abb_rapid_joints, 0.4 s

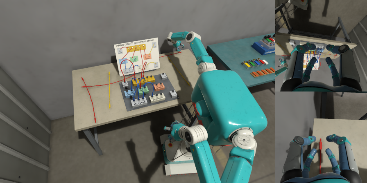R joints 17 103 -74 52 101 -76 -103, 27 -865 76, -66 -19 -73, 31 82 -49, 40, tips 0 -27 123, 27 0 123, 0 27 123, -27 0 123. L joints 73 68 -32 125 105 -86 -33, 379 168 302, 22 -46 -86, 38 85 -36, 41, tips 0 27 123, 27 0 124, 0 -27 123, -27 0 123. Torso joints 444. Base. Camera 585 493 1075, -4 -61 -79, -100 6 1
T_ROB_R: MoveAbsJ [16.5,103.2,-73.9,51.9,101.2,-76.3,-103.5], vmax, fine, tool0;
T_ROB_R: g_MoveTo 40.3;
T_ROB_R: Set_thumb [0.0,-27.0,123.1];
T_ROB_R: Set_index [27.2,0.0,123.5];
T_ROB_R: Set_middle [0.0,26.7,123.2];
T_ROB_R: Set_ring [-27.0,0.0,123.1];
T_ROB_L: MoveAbsJ [73.0,67.8,-31.7,125.0,105.5,-85.6,-32.7], vmax, fine, tool0;
T_ROB_L: g_MoveTo 40.7;
T_ROB_L: Set_thumb [0.0,26.9,122.6];
T_ROB_L: Set_index [27.5,0.0,123.8];
T_ROB_L: Set_middle [0.0,-27.3,123.3];
T_ROB_L: Set_ring [-27.0,0.0,123.5];
Set_torso [443.7];
Set_base [0.0,0.0,0.0];

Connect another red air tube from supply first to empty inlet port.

T_ROB_R: MoveAbsJ [16.5,102.2,-74.0,50.7,101.4,-76.4,-104.2], vmax, fine, tool0;
T_ROB_R: g_MoveTo 38.2;
T_ROB_R: Set_thumb [0.0,-25.9,123.1];
T_ROB_R: Set_index [25.2,0.0,123.5];
T_ROB_R: Set_middle [0.0,24.7,123.2];
T_ROB_R: Set_ring [-26.0,0.0,123.1];
T_ROB_L: MoveAbsJ [72.9,67.8,-31.9,125.1,105.3,-85.5,-32.7], vmax, fine, tool0;
T_ROB_L: g_MoveTo 40.4;
T_ROB_L: Set_thumb [0.0,27.4,121.9];
T_ROB_L: Set_index [27.8,0.0,123.8];
T_ROB_L: Set_middle [0.0,-27.4,123.5];
T_ROB_L: Set_ring [-27.6,0.0,123.6];
Set_base [0.2,0.0,0.0];
